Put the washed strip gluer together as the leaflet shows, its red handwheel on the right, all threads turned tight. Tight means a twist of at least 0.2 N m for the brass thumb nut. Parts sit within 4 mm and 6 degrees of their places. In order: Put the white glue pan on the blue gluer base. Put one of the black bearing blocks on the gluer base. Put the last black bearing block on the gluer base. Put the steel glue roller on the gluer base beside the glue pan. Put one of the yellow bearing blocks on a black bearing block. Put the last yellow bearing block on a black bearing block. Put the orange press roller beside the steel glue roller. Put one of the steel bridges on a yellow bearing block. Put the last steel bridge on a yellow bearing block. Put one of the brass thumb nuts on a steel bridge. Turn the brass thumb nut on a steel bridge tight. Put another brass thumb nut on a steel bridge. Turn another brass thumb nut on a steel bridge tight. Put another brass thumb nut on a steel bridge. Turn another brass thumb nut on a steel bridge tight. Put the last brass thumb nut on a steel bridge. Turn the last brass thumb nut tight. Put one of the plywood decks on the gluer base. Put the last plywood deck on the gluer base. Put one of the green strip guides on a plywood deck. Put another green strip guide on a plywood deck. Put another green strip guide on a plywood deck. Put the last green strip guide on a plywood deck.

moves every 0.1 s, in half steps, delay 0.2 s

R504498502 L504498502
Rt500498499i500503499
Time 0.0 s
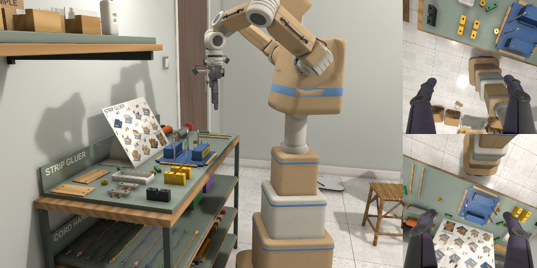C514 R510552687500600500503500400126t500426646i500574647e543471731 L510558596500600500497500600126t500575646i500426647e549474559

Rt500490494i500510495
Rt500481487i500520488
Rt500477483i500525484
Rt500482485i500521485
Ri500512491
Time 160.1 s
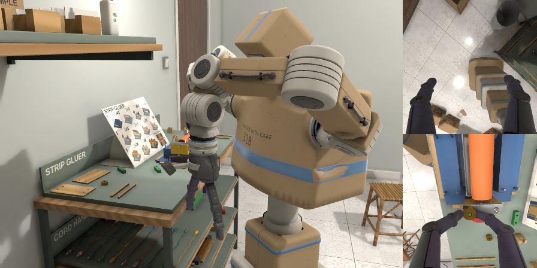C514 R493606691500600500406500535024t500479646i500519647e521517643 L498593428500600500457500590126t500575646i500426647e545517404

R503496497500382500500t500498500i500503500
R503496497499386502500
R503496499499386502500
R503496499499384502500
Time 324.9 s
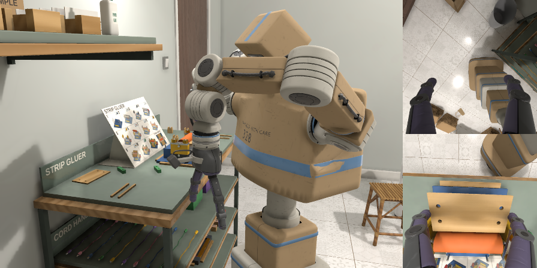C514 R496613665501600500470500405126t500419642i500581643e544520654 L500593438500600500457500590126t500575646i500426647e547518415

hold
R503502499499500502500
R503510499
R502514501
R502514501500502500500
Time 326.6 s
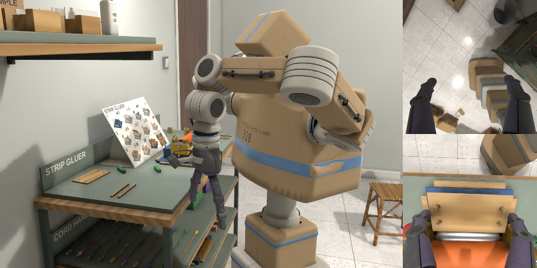C514 R496620665500600499469499405126t500418641i500582642e543524656 L500593438500600500457500590126t500575646i500426647e547518415

Rt500492494i500508494
Rt500495497i500506496
Ri500503497
hold
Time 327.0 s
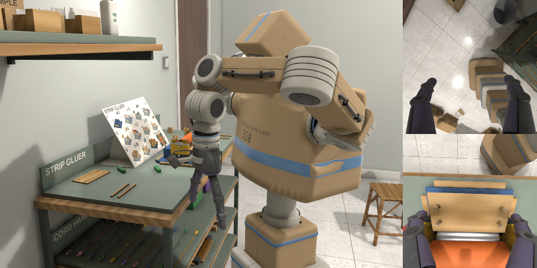C514 R496620665500600499469499405126t500411637i500588638e543524656 L500593438500600500457500590126t500575646i500426647e547518415

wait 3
R503474499
R503446499
R503422499
R503412499
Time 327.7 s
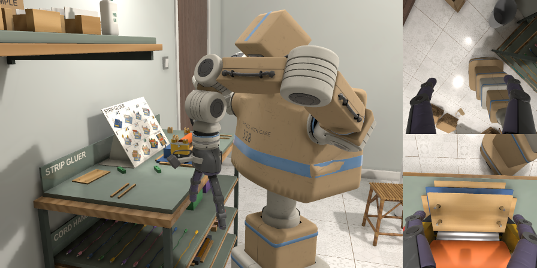C514 R496616665500600499469500405126t500411637i500588637e544521654 L500593439500600500457500590126t500575646i500426647e547518415

R503418499
R503434499e504474482
R501462498e501490494
hold
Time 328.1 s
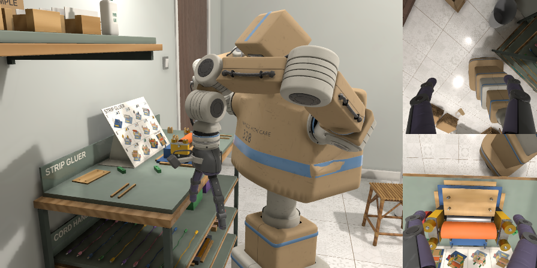C514 R496600665500600500469500405126t500411637i500588637e546513649 L500593438500600500457500590126t500575646i500426647e547518415

R502496501
hold
hold
B499499507
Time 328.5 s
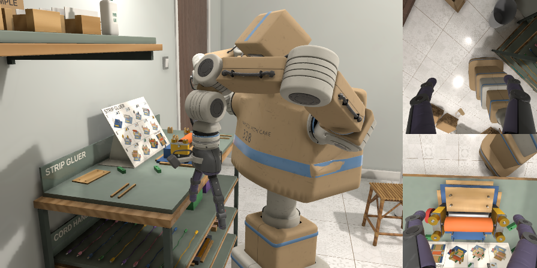C514 R496597665500600499469499405126t500411637i500588637e546513649 L500593439500600500457500590126t500575646i500426647e547517415

B496497519
B493495532
B491494545
B489492556
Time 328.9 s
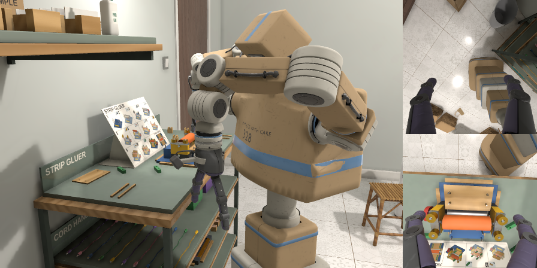C514 R491597663500600499473499404126t500411637i500588637e541513649 L504593437500600500453500589126t500575646i500426647e554517416

B487490566
B485489573
B485489576
B485489577
